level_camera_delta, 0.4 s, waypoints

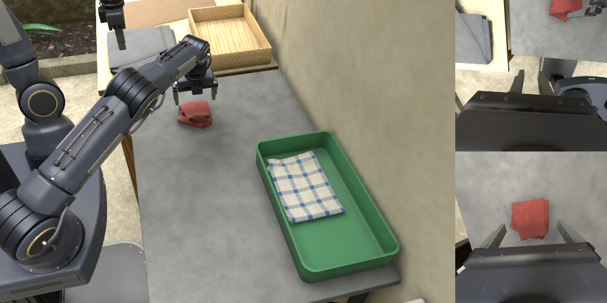R -102 806 999, -6 97 25, 97 0 23, 110. L -322 643 1065, 0 100 0, 23 0 -97, 28. Base. Camera 1714, 0 73 69, 100 0 0

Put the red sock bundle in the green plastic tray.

R498570502 L500500500
